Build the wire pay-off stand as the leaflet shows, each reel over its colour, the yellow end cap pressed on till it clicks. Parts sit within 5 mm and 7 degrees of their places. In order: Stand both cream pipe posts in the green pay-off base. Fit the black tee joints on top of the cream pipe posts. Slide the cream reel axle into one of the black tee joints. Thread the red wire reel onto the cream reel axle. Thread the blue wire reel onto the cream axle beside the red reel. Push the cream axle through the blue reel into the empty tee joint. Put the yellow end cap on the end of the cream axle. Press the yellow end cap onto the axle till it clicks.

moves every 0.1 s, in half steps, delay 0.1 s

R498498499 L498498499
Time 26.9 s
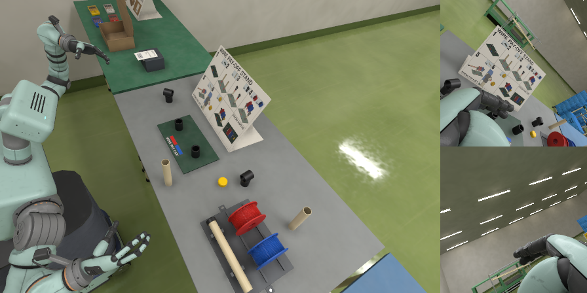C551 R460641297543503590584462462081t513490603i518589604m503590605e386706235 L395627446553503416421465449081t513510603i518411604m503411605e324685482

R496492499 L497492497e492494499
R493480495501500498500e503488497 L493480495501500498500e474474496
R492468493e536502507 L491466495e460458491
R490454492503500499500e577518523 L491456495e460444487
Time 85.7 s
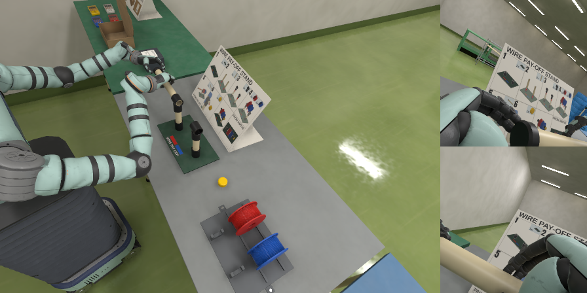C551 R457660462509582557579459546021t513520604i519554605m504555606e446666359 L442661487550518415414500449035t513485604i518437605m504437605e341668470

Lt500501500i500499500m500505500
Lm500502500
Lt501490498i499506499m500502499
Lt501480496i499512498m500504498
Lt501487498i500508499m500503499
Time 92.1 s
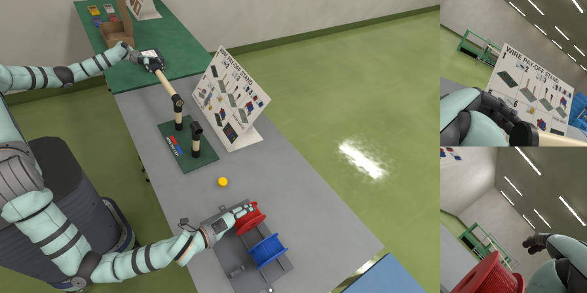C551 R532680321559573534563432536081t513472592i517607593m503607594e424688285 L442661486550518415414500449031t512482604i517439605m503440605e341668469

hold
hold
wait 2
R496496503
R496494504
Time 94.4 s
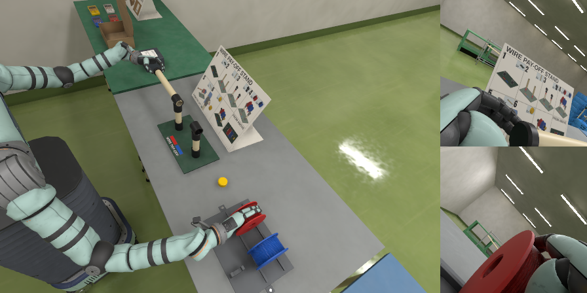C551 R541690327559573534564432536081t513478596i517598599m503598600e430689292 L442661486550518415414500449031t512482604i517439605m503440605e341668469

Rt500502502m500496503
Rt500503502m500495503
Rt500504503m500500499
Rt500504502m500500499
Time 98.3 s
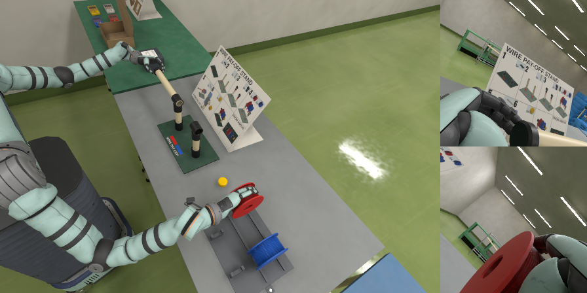C551 R532670339559574534564432536081t513491603i518595600m503595602e432689297 L442661486550518415414500449030t513482604i518439605m503440605e341668469

R446432572
R448432573t498528501m501486502
R448434573e522498555
R446438572e522496560
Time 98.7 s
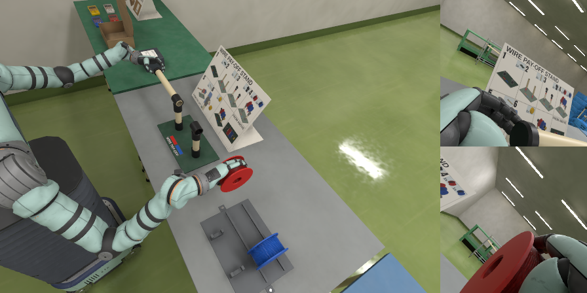C551 R522656355559574533564432536081t513491603i518595600m503595602e435690307 L442661486550518415414500449030t512482604i518439605m503440605e341668469

R446444572500498500500e522494560
R446448573e520490563
R445450575e517488569
R441454578500498500500e512488575
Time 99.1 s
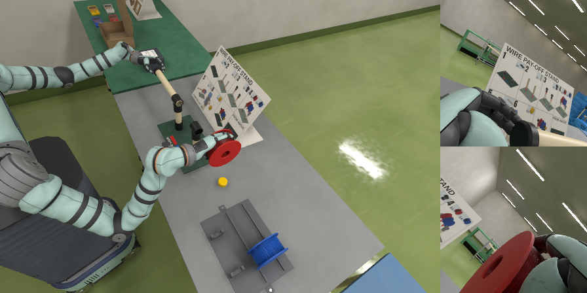C551 R511645372559574534564432537081t512491603i518595600m504595602e440688321 L442661486550518415414500449030t512482604i518439605m503440605e341668469

R439458582
R438462585500498500500
R437468587
R436474589
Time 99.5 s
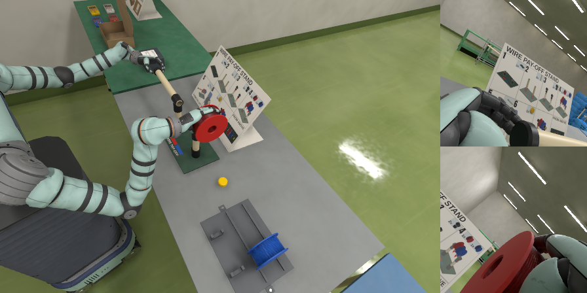C551 R498638391558574534564433537081t512491603i518596600m504596602e440685339 L442661486550518415414500449030t512482604i518439605m503440605e341668469

R435478586500498500500
R436482584t500527501m500485502e482484563
R439486582e497480541
R444494577500498500500e500480531
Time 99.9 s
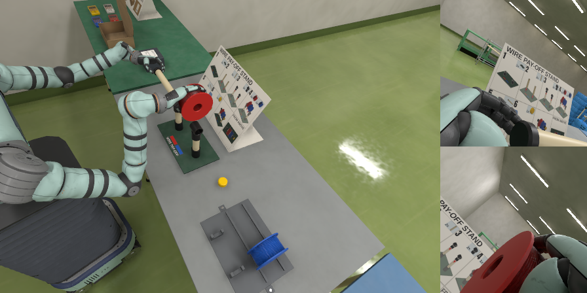C551 R485635411558574534564433538081t512491603i518595600m504596602e437681353 L442661487550518415414500449030t512482604i518439605m503440605e341668469

R454506562e504486515
R464512545e505494503
R479514525e501502498
R488510510502498501500
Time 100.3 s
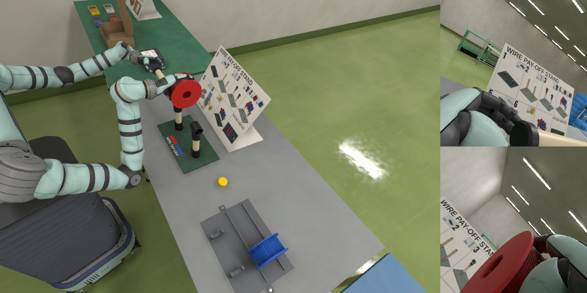C551 R477637424558574534564433538081t513491603i518596600m504595602e437680355 L442662487550518415414500449030t512482604i518439605m503440605e341668469

R495502502
R497496496
hold
hold
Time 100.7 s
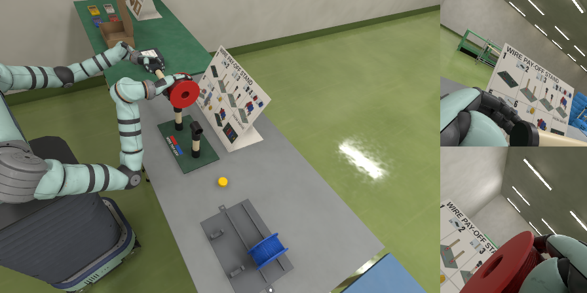C551 R476639425557574535564433538081t513491603i518596600m504595602e436680355 L442661487550518415414500449030t512482604i518439605m503440605e341668469

hold
hold
R498494495
R499494493
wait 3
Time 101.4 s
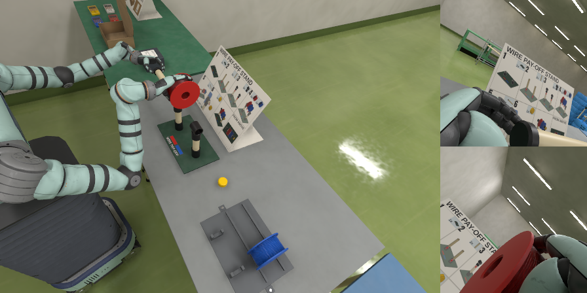C551 R476639425557574535564433538081t513491603i518596600m504595602e436680355 L442661487550518415414500449030t512482604i518439605m503440605e341668469

R496500498
R496510498498502499500
R496526498t499526501m500484502
R498540499
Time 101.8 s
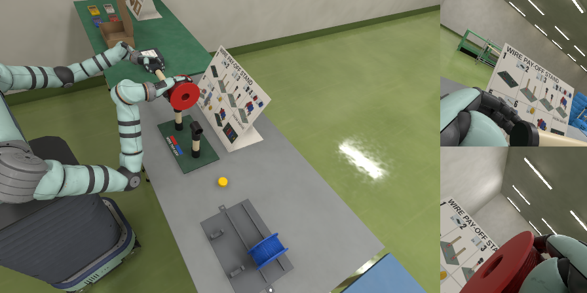C551 R476643425558574534564433538081t513491603i518596600m504595602e435682353 L442661487550518415414500449030t512482604i518439605m503440605e341668469

R499554497
R497560496e496524458
R497556496e499520462
R497544496e496516471
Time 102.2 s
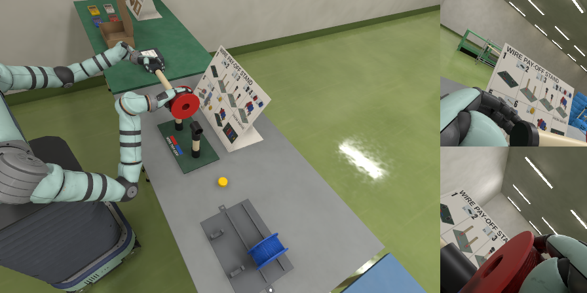C551 R476657425558574534564433538081t513491603i518596600m504595602e434688344 L442661487550518415414500449030t512482604i518439605m503440605e341668469

R497526496e497510483 L499496493
R496510498e500502491 L504496488
R496502498e501500498 L506498483
Re502500501 L509496478
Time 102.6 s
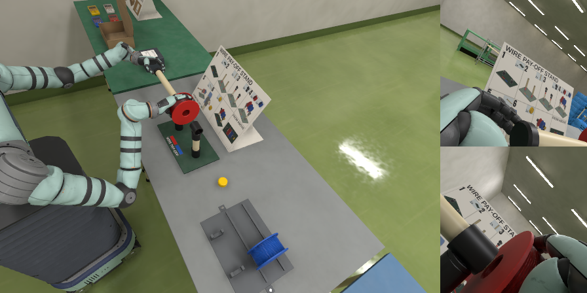C551 R476662425558574534564433538081t513491603i518596600m504595602e433689342 L443662485550518415414500449030t512482604i518439605m503440605e341669469

L513498469
L518496464
L520496461
L520496459
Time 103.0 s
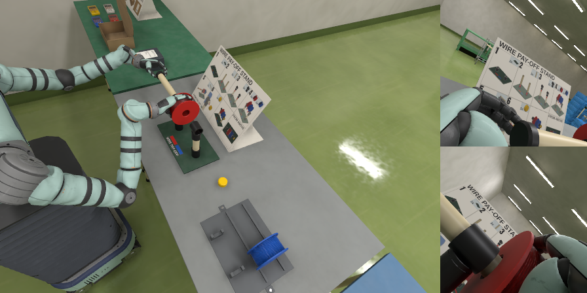C551 R476662425558574534564433538081t513491603i518596600m504595602e433689342 L447662478550518415414500449030t512482604i518439605m503440605e342671467

R496494498 L516496468
R496494500 L509498478
R495494502 L504496488
R495494502
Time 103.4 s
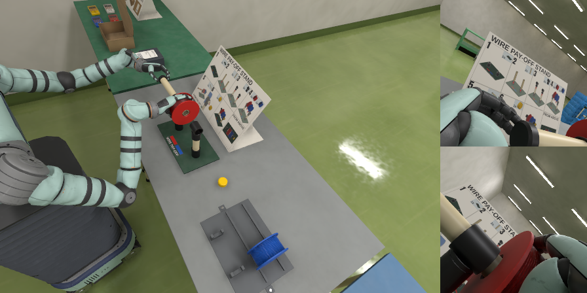C551 R476662426558574534564433538081t513491603i518596600m504595602e433689342 L450662473550518415414500449030t512482604i518439605m503440605e343672465

hold
R495494497 L497496496
hold
R496494498
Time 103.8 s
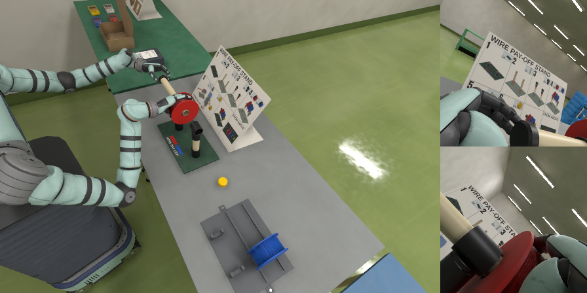C551 R476662426558574534564433538081t513491603i518596600m504595602e433690342 L450662473550518415414500449030t512482604i518439605m503440605e343672465

Rt499525502m500483503
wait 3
L496496498
hold
hold
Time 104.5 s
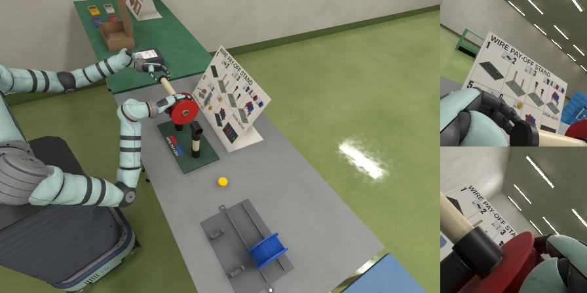C551 R476662426558574534564433538081t513490603i518595600m504594603e433690342 L450662473550518415414500449030t512482604i518439605m503440605e343672465

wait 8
R497494496t499522502i500484504m500487502
R499498497t499509502i500494502m500495501
Rt500499500i500501500m500501500
R496498498500502500500i500501499m500501499
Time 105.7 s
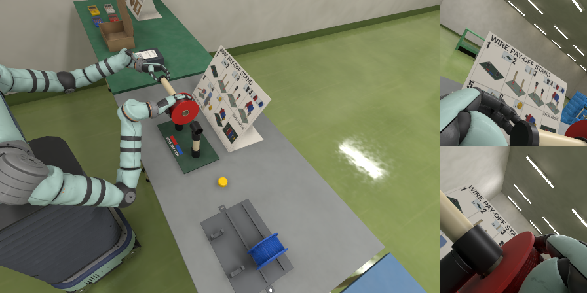C551 R476662426558574534564433538081t513488602i518596600m504596603e433690342 L450662473550518415414500449030t513482604i518439605m503440605e343672465

Rt500499500i500501499m500501499
Rt500499500i500502498m500502498
Rt500497499i500504497m500504497
R499496497t500491495i500512491m500509493
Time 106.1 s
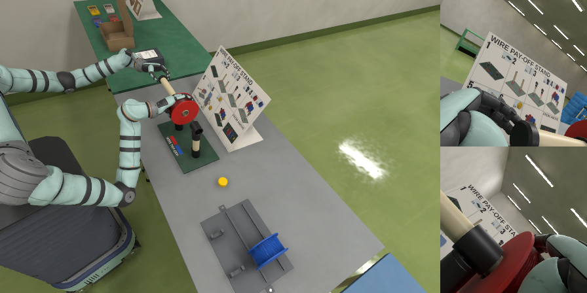C551 R476662426558574533564433538081t513485602i518599597m504598600e432690343 L450662473550518415414500449030t513482604i518439605m503440605e344672465

Rt500490493i500511493
Rt502493495i499506496m500504497
Rt500498498i499500501m500499501
Ri500497503m500496503
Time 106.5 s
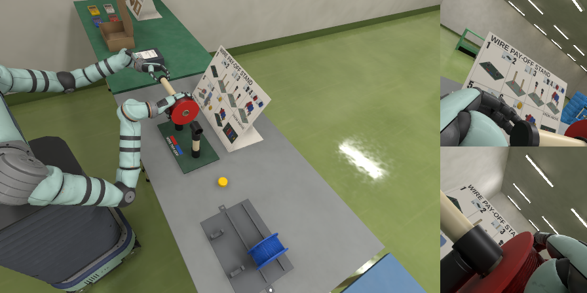C551 R476662426558574533564433538081t514477596i518608591m504605596e432690343 L450662473550518415414500449030t513482604i518439605m503440605e344672465

Ri500496503
Ri500496503
Ri500496503
Ri500497503
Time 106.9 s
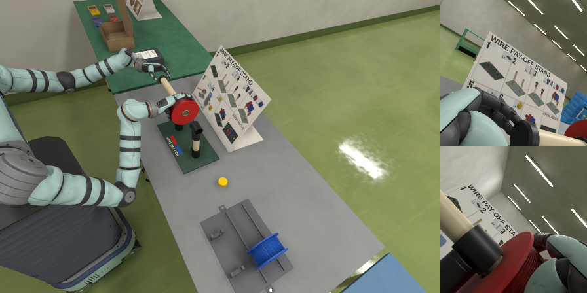C551 R476662426558574533564433538081t513477596i518604595m504602598e432690343 L450662473550518415414500449030t513482604i518439605m503440605e344672465

hold
hold
Ri500499500
hold
